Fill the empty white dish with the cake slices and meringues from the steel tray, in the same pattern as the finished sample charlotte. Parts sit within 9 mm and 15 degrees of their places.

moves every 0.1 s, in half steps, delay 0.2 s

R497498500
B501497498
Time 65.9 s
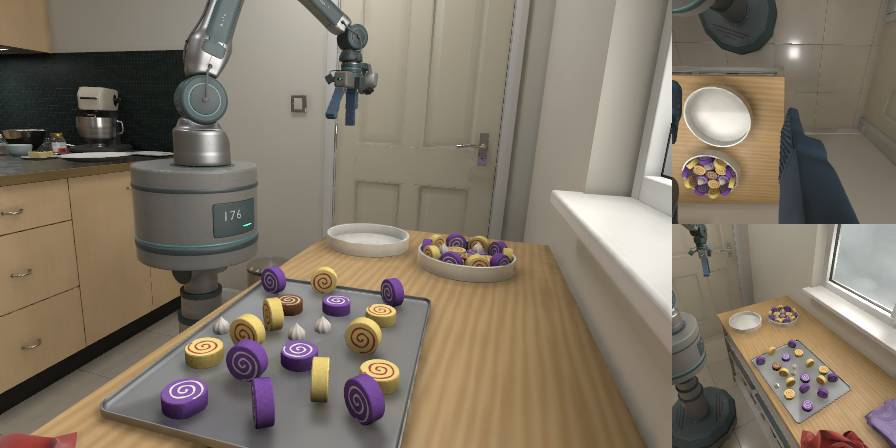C513 R507506602499600500557501582090e433394564

B504489492
B509477483
B514465474
B517455467
B519447461
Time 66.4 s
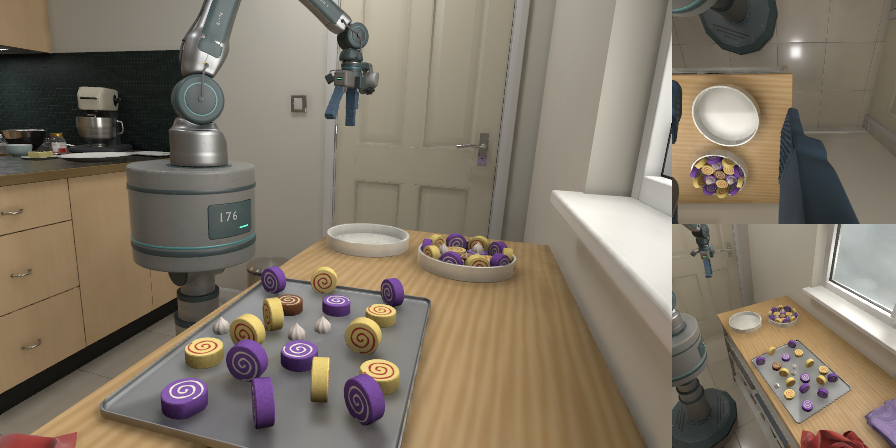C513 R507506589499600499561501579090e431394554

B521441456
B522437453
B523435452
B523436453
B521440456
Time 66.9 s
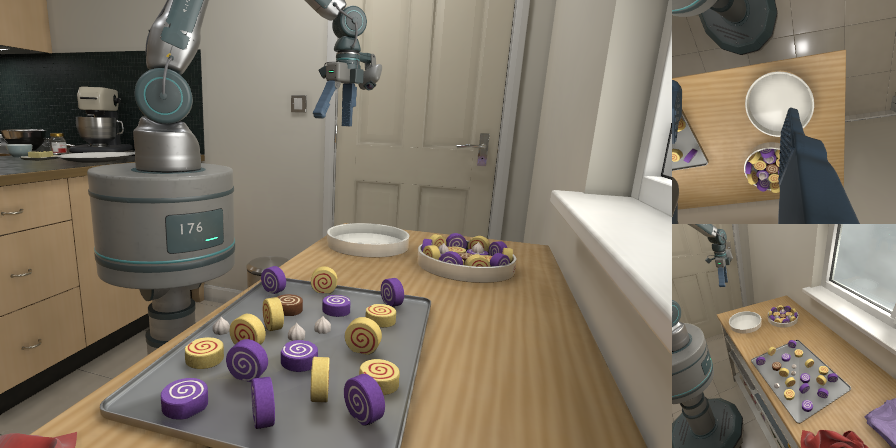C513 R501506540499600500572501569090e421394518

B519447460
B517455466
B514465474
R499498501 B509475482
B505487491
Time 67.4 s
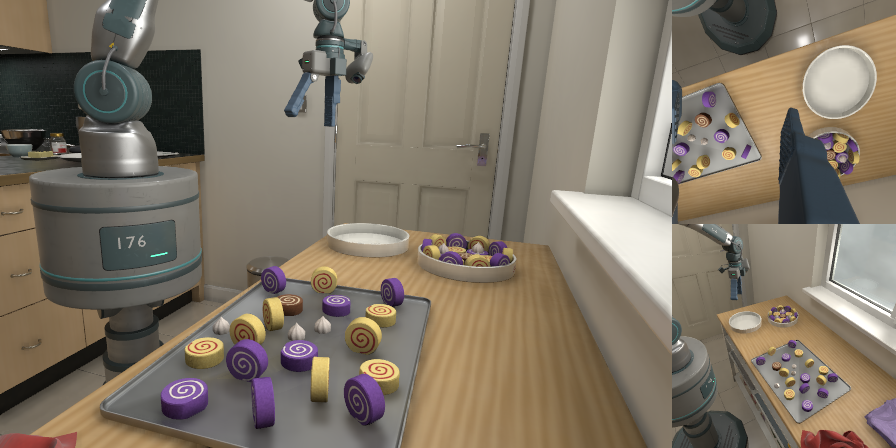C513 R490506500499600500581500559090e409394489

hold
hold
hold
hold
hold
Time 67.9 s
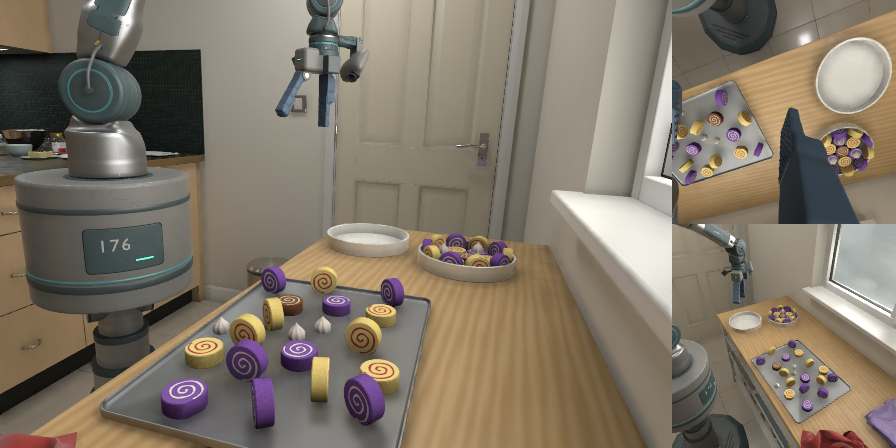C513 R489506496499600500582501557090e407394486

hold
hold
R496500493
R494504483499502499500
R490514465500506497500
R487522445501508499500
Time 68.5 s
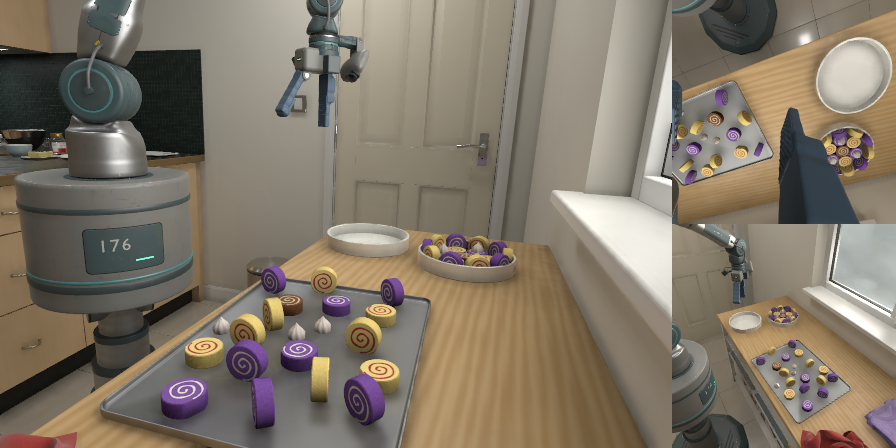C513 R489506495499600500582501557090e406394485

R481534417500510500500
R479544397500514500471
R476550388500516500500
R474550387497516500500
R476550385497516500500
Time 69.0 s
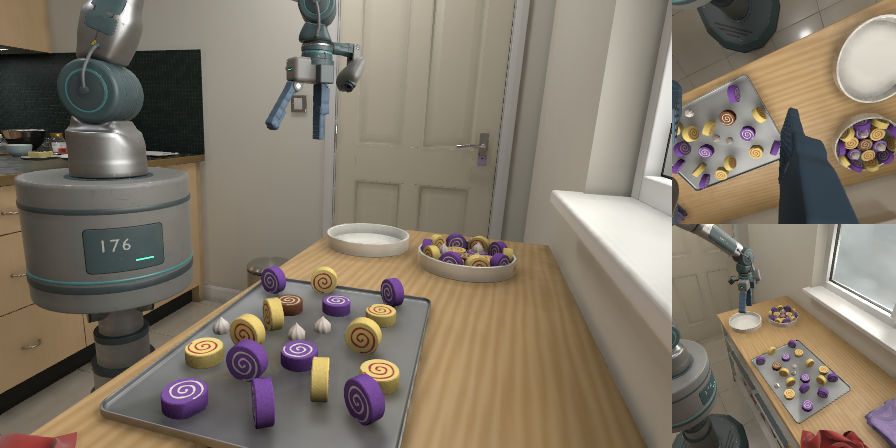C513 R485515475500600501587499549090e408395479

R474548384497516500500
R474548384497516500500
R474548384497514500500
R476550385497514500500
R476550385497516500500
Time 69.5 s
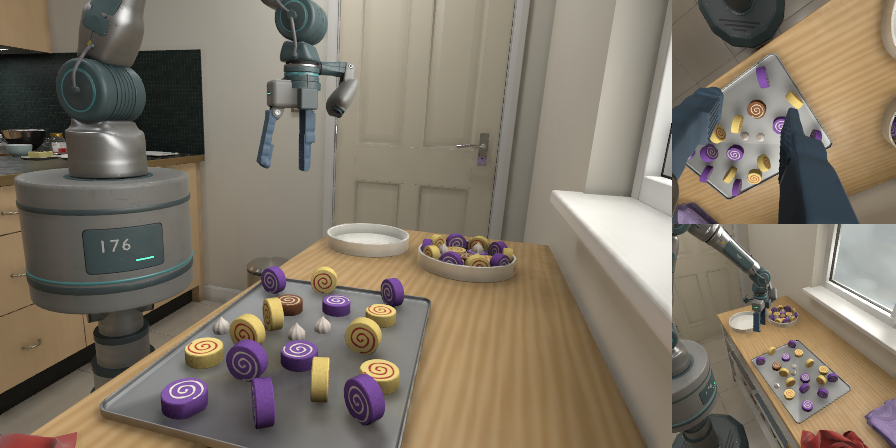C513 R480528446500600501593500537061e415399467

R476550385497516500500
R474550384497516500500
R476548383497516500500
R477548384497516500500
R476548385497514500500
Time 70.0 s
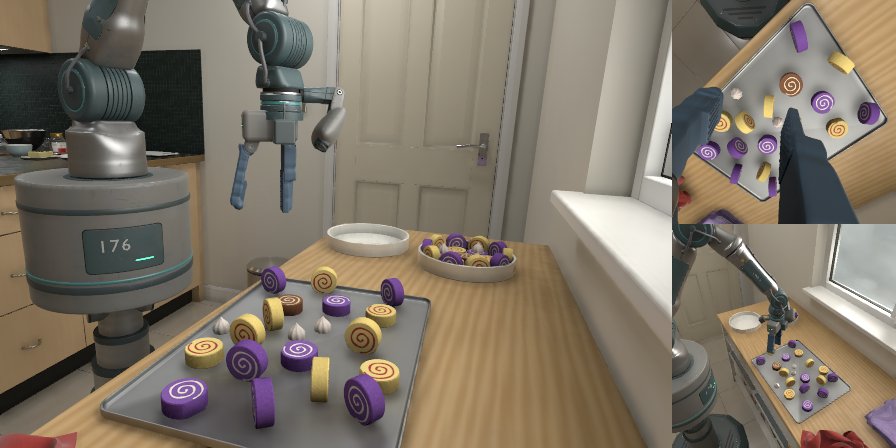C513 R474542416500600502597500523061e422407449

R476550385497514500500
R474550384497516500500
R477550384497516500500
R477548384497516500500
R477548387497514500500
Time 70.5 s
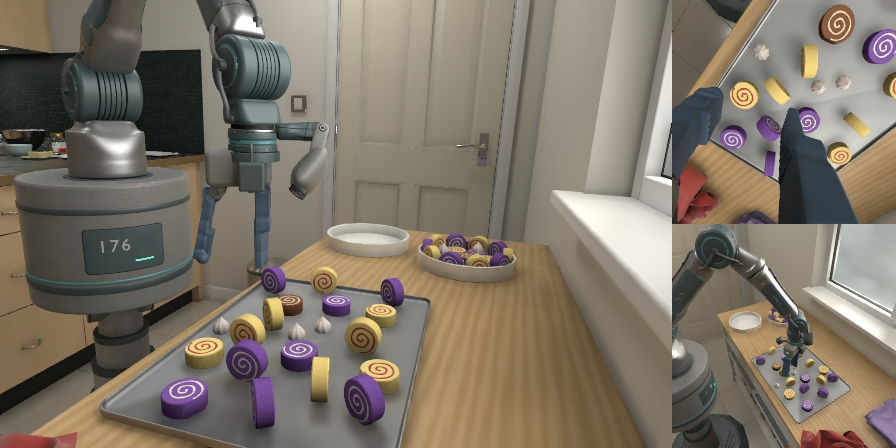C513 R469555386500600501600500510061e425420429

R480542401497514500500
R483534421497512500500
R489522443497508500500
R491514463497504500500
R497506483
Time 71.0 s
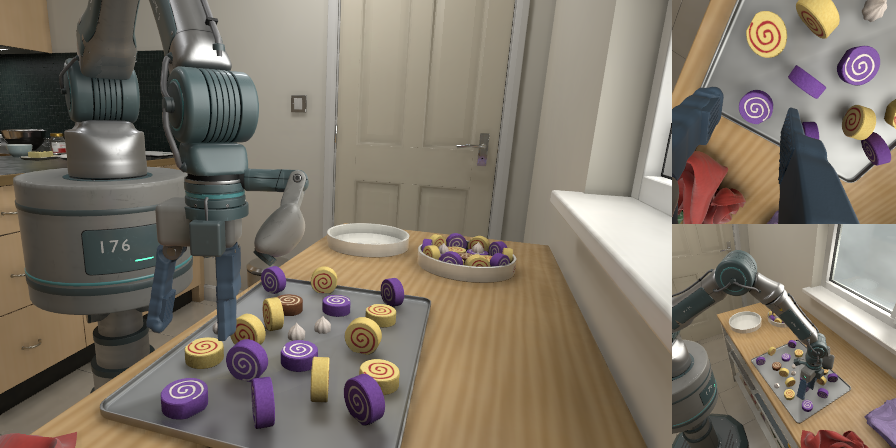C513 R464566361500600501600500498061e424434414

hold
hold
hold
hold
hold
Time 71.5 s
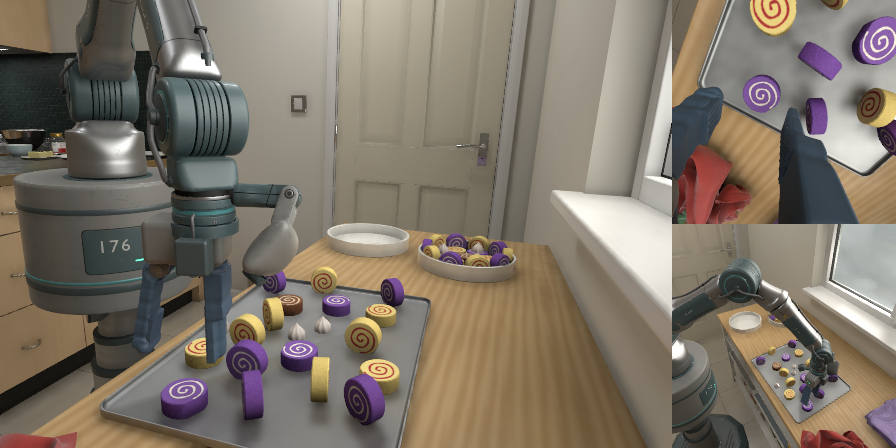C513 R464568358500600500600500497061e424435413

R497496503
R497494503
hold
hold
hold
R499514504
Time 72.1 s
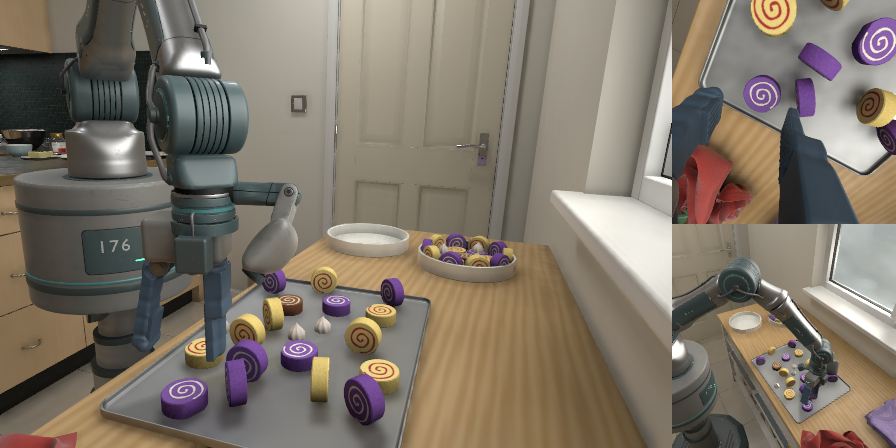C513 R463567358500600500600500497061e424435413

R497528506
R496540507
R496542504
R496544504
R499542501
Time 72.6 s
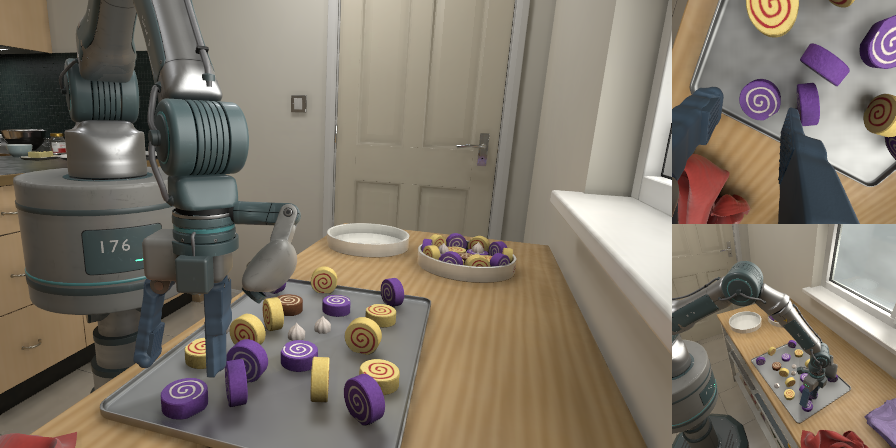C513 R463575359500600500600500497061e426439411

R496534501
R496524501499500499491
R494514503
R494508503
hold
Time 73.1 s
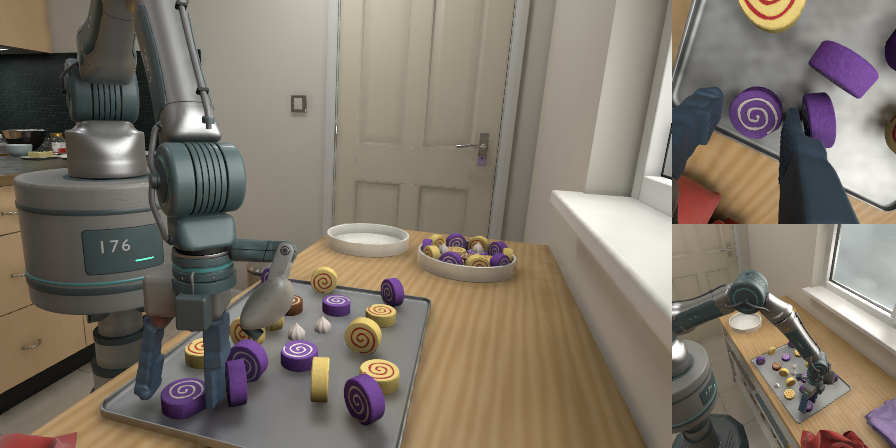C513 R462584359500600500600500497061e427444408

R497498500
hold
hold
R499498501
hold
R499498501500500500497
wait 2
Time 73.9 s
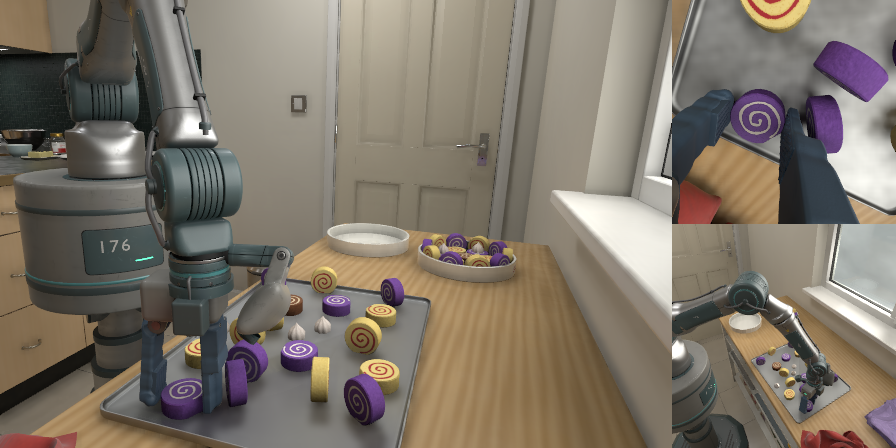C513 R462584359500600500600500497051e427445408

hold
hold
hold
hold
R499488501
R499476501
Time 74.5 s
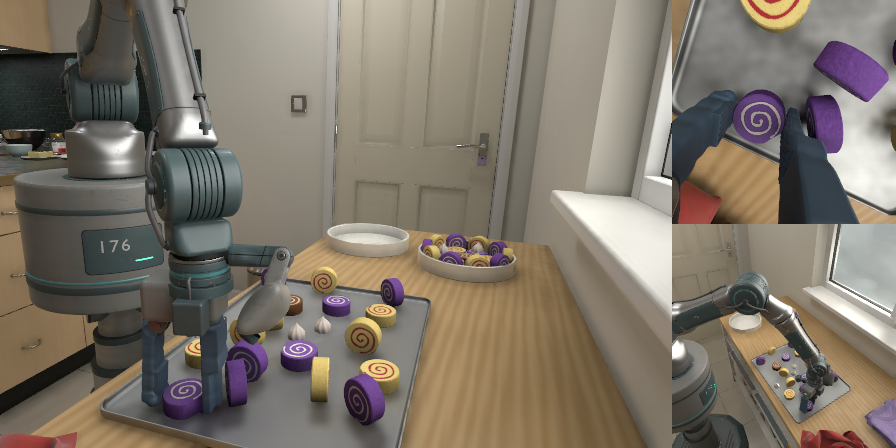C513 R462584359500600500600500497049e427445408

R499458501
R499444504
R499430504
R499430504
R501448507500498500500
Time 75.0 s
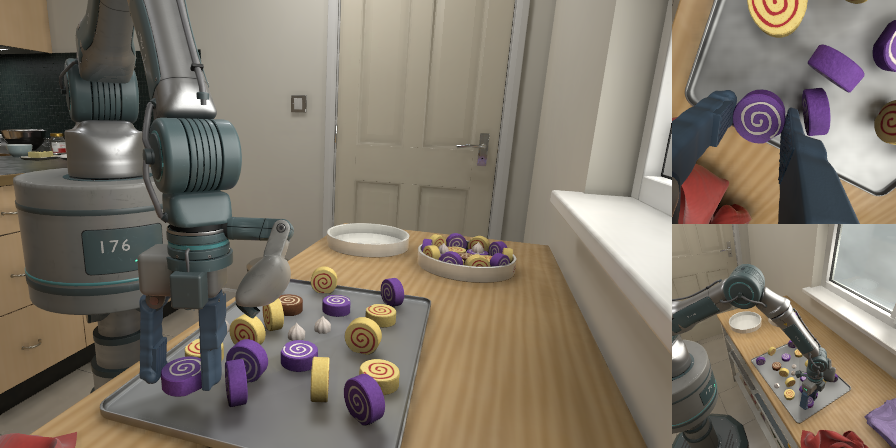C513 R462573359500600500600500497049e424437411

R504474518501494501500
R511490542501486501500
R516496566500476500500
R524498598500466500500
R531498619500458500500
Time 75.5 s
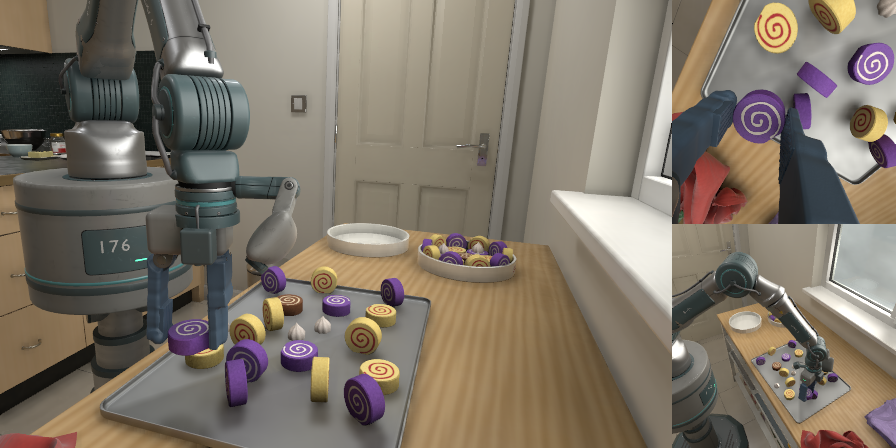C513 R464567367500600500600500507049e425430417

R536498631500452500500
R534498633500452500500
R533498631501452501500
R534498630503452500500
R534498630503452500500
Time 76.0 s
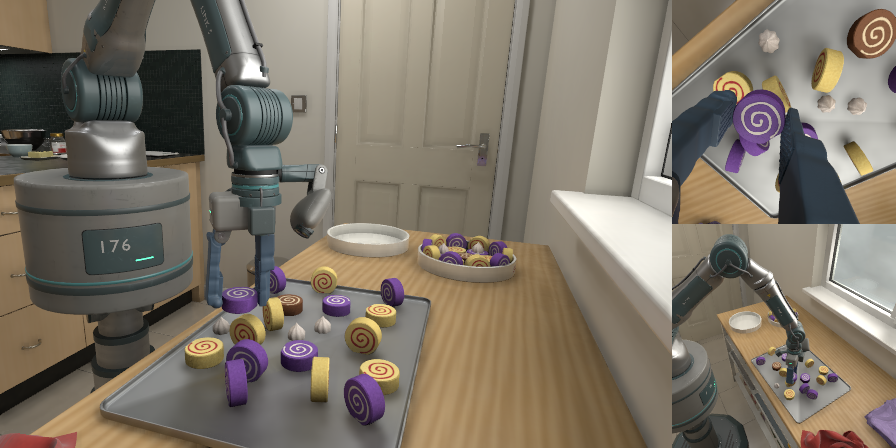C513 R472567399500600499589501546049e432422434

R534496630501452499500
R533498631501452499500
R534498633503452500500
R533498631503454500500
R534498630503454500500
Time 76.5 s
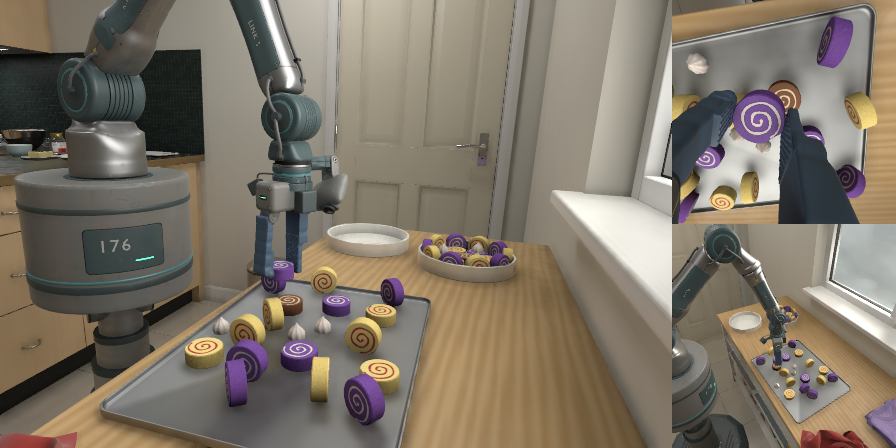C513 R481567433500600499562501579049e439418452

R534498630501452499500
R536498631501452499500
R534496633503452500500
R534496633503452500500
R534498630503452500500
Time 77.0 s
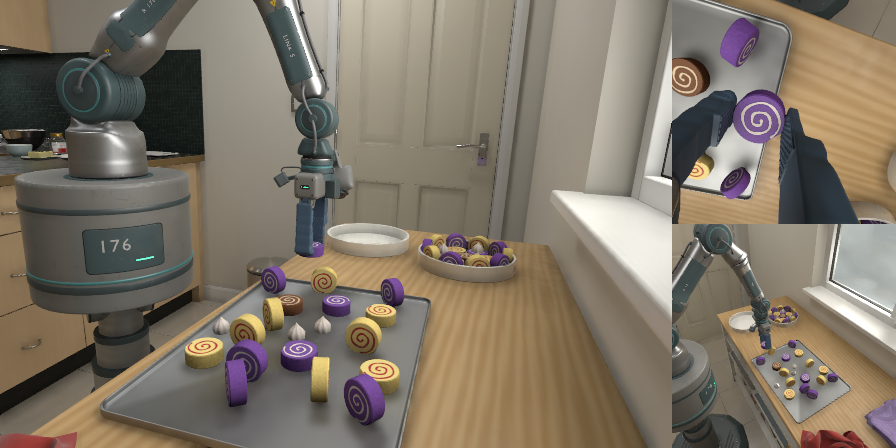C513 R490567466500600499523501597049e445418473

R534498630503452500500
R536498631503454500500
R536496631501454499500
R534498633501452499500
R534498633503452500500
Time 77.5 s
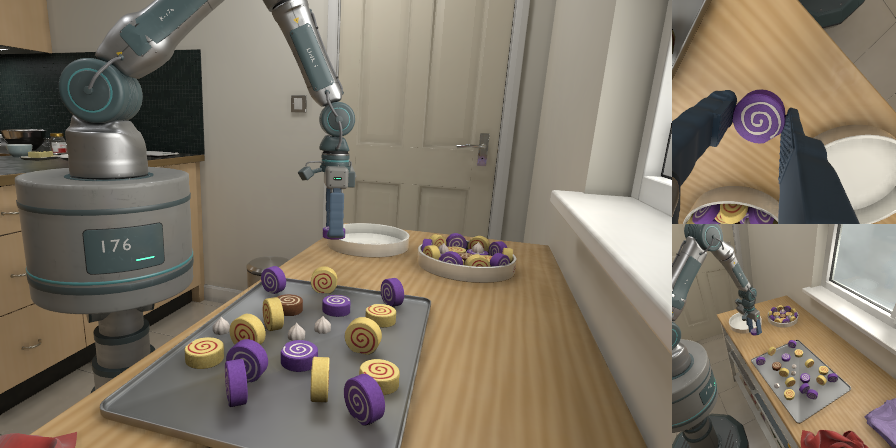C513 R498567500499600499481501598049e448421493

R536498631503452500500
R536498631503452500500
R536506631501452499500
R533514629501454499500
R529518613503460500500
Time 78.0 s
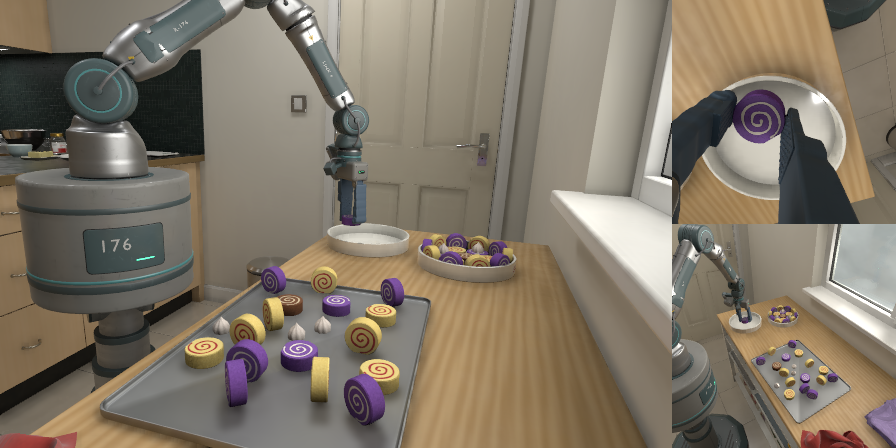C513 R507567534500600499441500581049e450429512

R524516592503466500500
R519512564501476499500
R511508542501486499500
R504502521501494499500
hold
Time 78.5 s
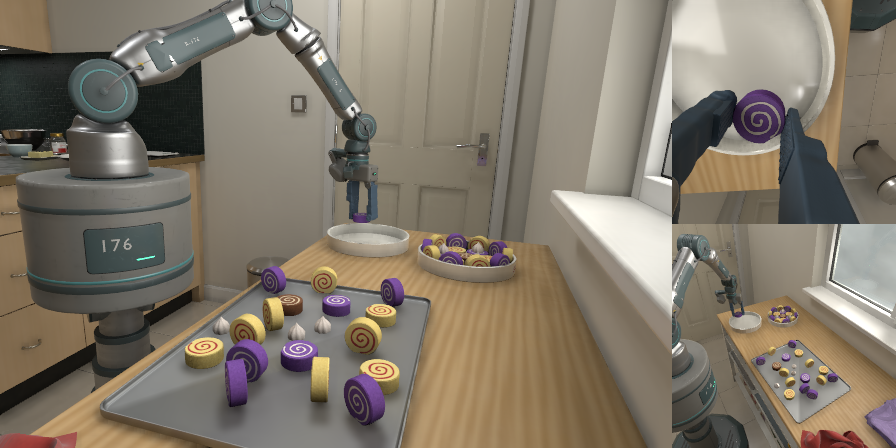C513 R513572555499600499422500563049e453440523

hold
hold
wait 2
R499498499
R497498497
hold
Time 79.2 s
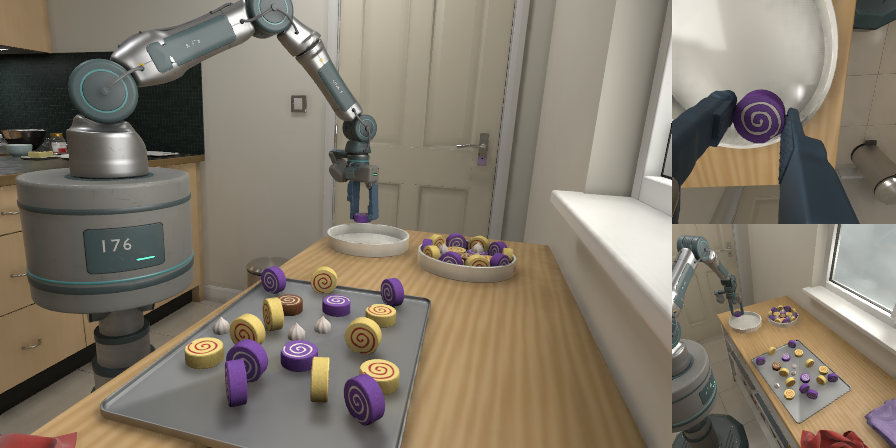C513 R513572556500600500422500562049e453440524

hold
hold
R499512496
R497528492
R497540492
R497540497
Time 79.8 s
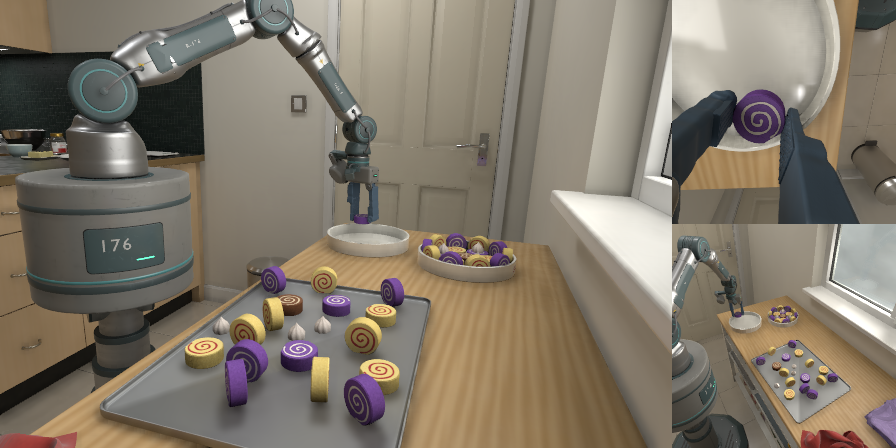C513 R513575555500600500422500562049e454442524

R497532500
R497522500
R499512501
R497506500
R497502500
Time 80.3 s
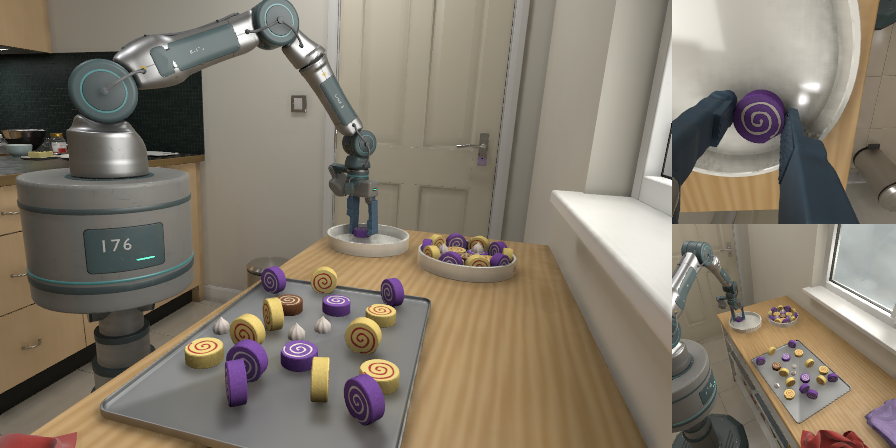C513 R513583554500600500422500562049e456447525

R497500500500500500507
hold
hold
hold
hold
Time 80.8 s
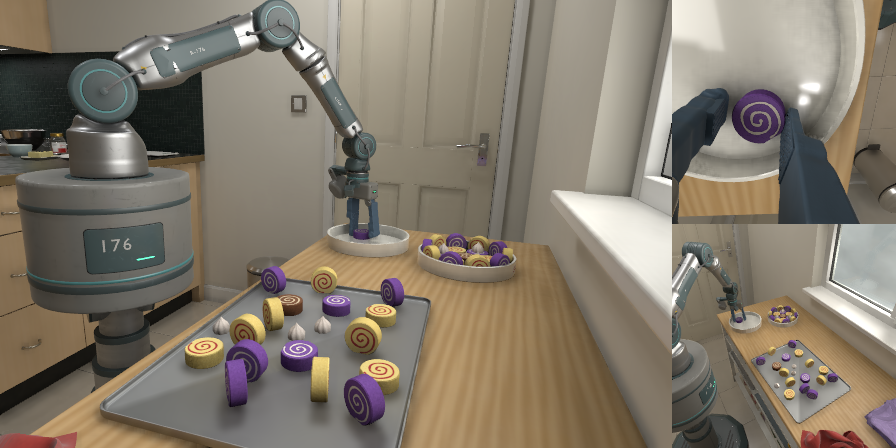C513 R513584554500600500422500562056e457448525

hold
R496494501
R494488503
R496462501
R497438500
R496428493
R490436482500502500500
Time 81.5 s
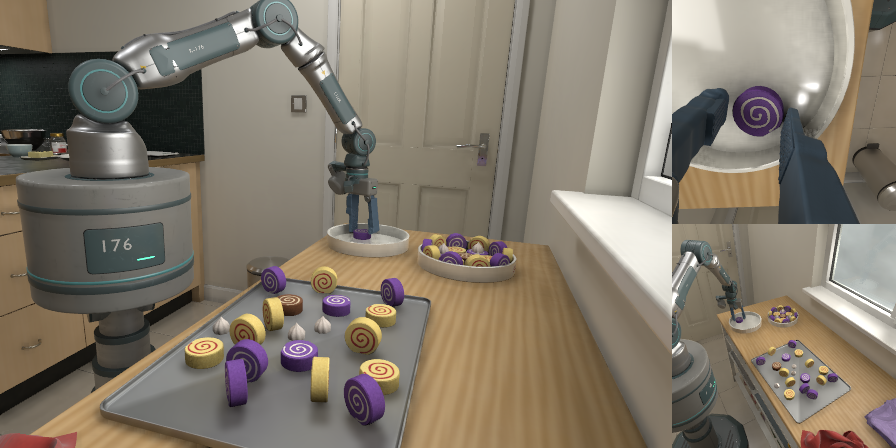C513 R513577555500600500422500562056e454443524

R483454460500504500500
R473470439500508500500
R463484410500512500500
R455492387500514500505
R452498376499516501500
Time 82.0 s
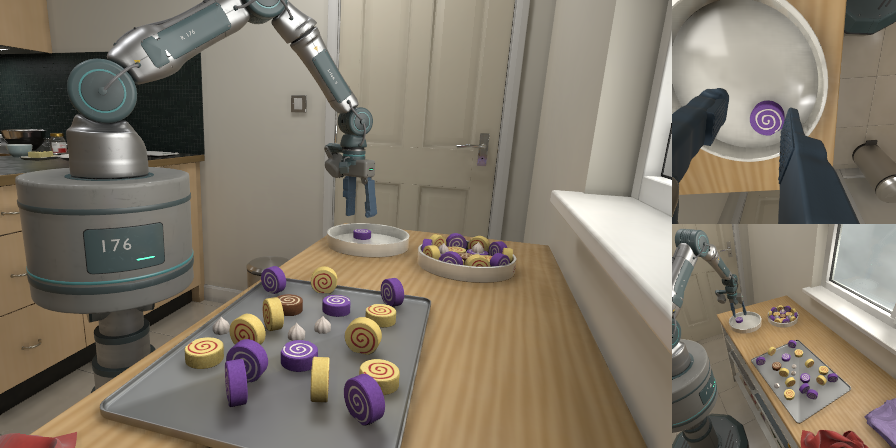C513 R508567542500600500425500566056e450430516

R450498374499516501500
R452498376499516501500
R449498376500516500500
R450498374497516500500
R450498374497516500500
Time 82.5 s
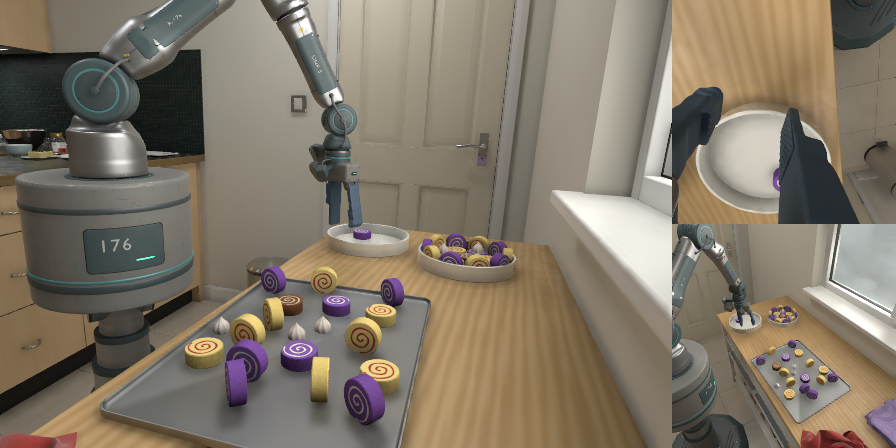C513 R496567510500600501435499576061e447421498

R452498376497516500500
R449498376499516501500
R450498374499516501500
R450498374497516500500
R452498376497516500500
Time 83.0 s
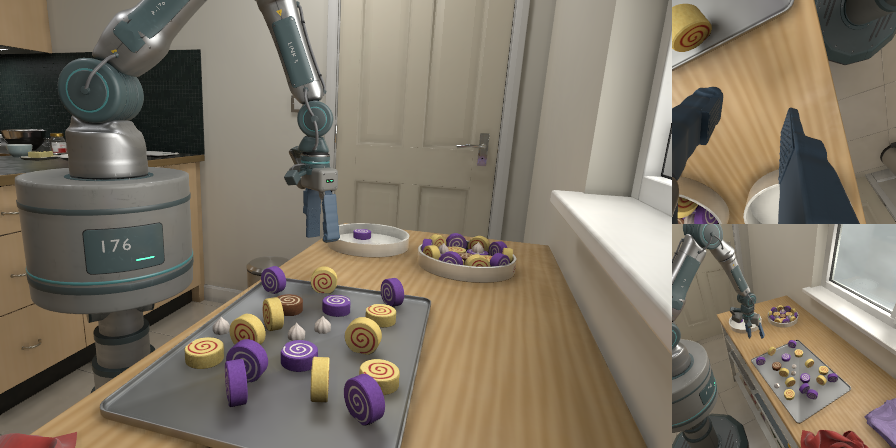C513 R484567477500600501447499585061e443415479

R452498376497516500500
R450498374499516501500
R452498373499516501500
R452498373497516500500
R450498374497516500500
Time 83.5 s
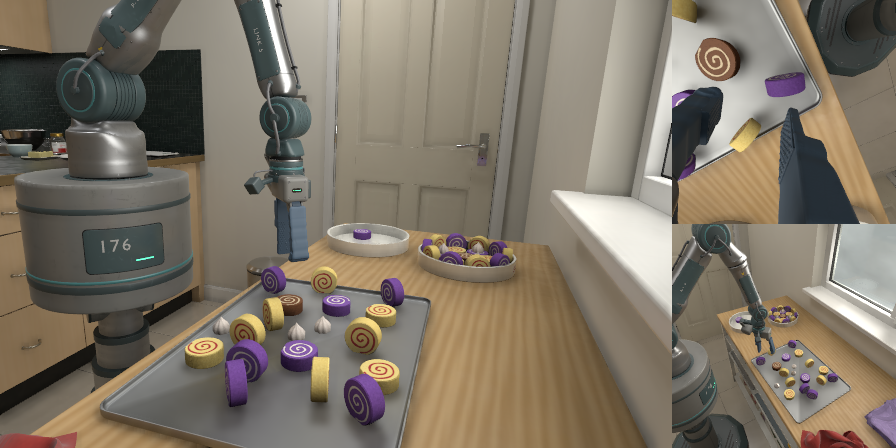C513 R472567445500600501460499592061e437414458

R450498374497516500500
R452498373496516501500
R450502371497516503500
R452504376499516501500
R457506390497514500500
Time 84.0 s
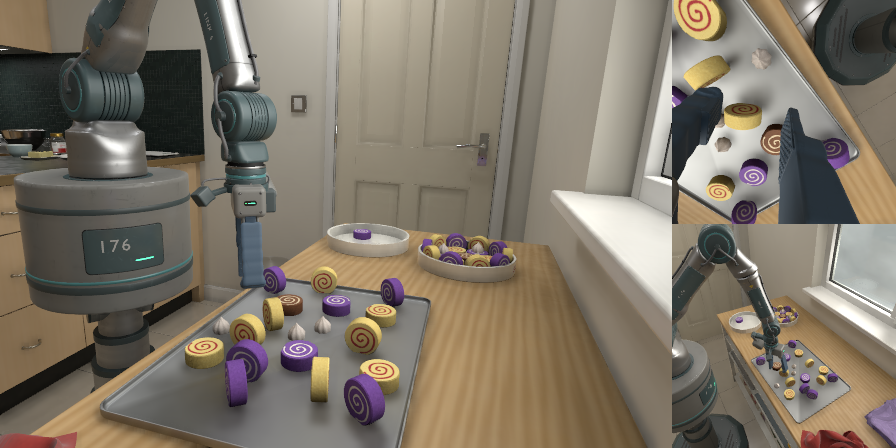C513 R460567413500600501473499596061e428416438

R466504410497512500500
R474504438
R484502459499504501500
R493500479
hold
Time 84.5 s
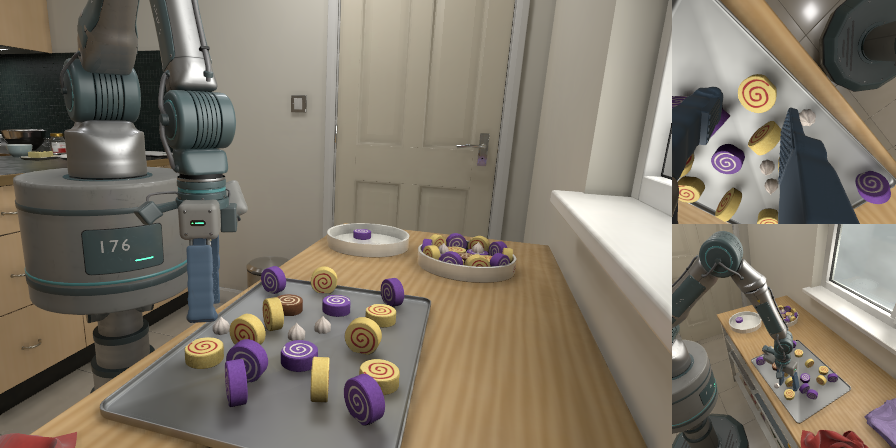C513 R452569392500600501482499598061e422420426

hold
hold
hold
hold
R500498503
hold
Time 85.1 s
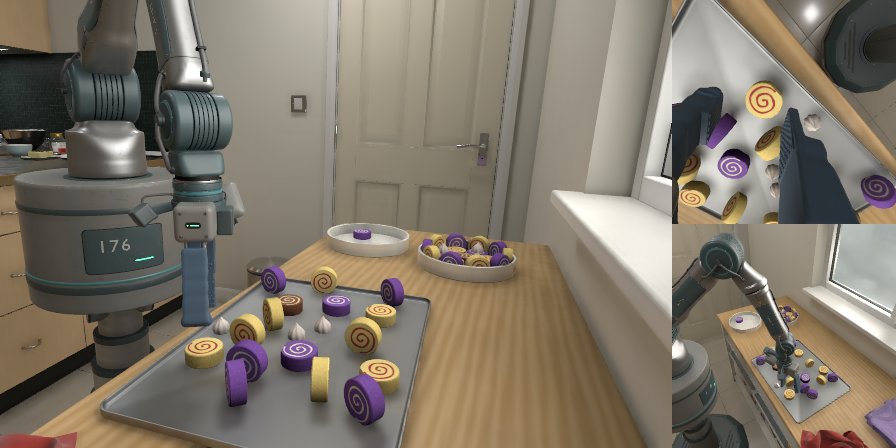C513 R452569391500600501482500598061e422420426

hold
hold
R500518503
R500540503
R500556503
R500558503
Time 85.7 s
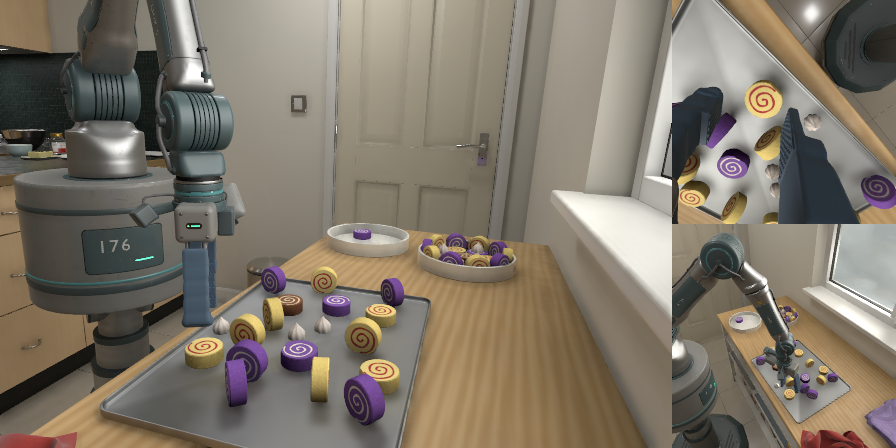C513 R452571392500600501482499598061e424423424

R499546501
R499528499499502499491
R499512496
R500506497
R500502497
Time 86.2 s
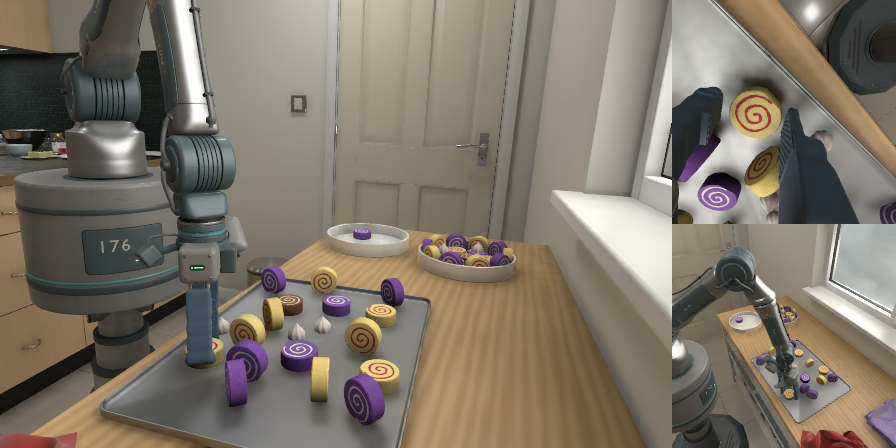C513 R452583391500600500483500599053e428431419

R500500497
hold
hold
hold
R499498501500498500497
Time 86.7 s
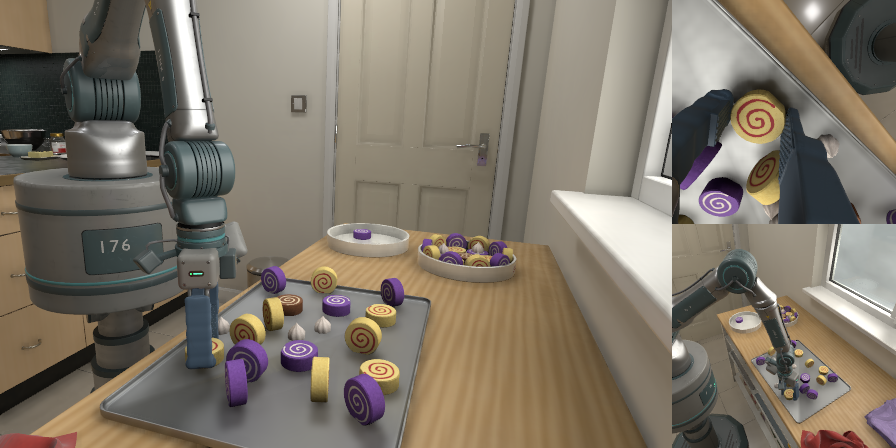C513 R452584391500600500483500599052e428431419

hold
R499498501500500500497
hold
hold
hold
hold
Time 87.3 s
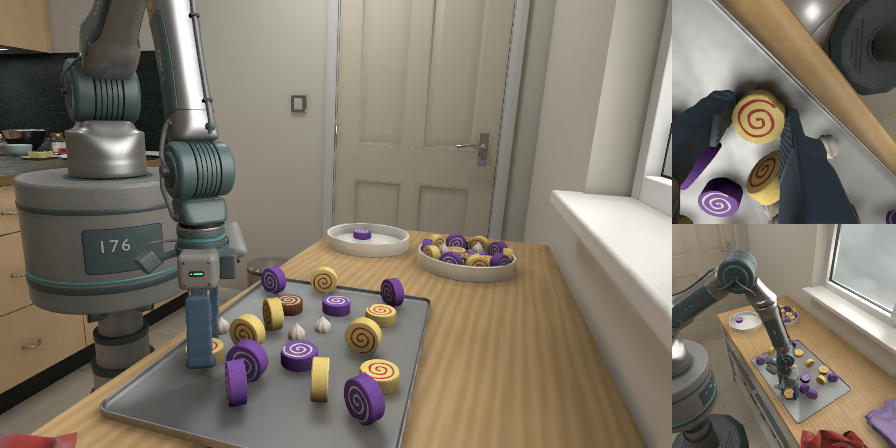C513 R452584391500600500483500598049e428431419

hold
R499488501
R499476501
R499458501
R499444501
R499432501
R499430504
